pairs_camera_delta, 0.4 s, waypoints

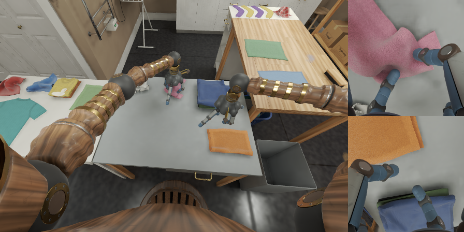R 281 7 855, 0 53 85, -43 -77 48, 42, tips 0 -31 179, 146 0 158, 0 31 179, -146 0 157. L 1 -196 1103, 0 52 85, 94 29 -18, 42, tips 0 31 179, 143 0 160, 0 -31 179, -144 0 159. Base. Head 5 58. Camera 1671, 0 -53 -85

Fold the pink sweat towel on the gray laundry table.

R: position x=+0 y=+0 z=+0 grip=+1 index index_x=+0 index_y=+0 index_z=+0 middle middle_x=+0 middle_y=+0 middle_z=+0 ring ring_x=+0 ring_y=+0 ring_z=+0 | L: position x=-1 y=+5 z=-3 rotation rx=+0.4 ry=+0.1 rz=+0.1 grip=+1 thumb thumb_x=+0 thumb_y=+0 thumb_z=+0 index index_x=+3 index_y=+0 index_z=-3 middle middle_x=+0 middle_y=-1 middle_z=+0 ring ring_x=-2 ring_y=+0 ring_z=-2 | base forward=+0 left=+0 turn_left=+0.0 | head pan=-0.1 tilt=+0.0
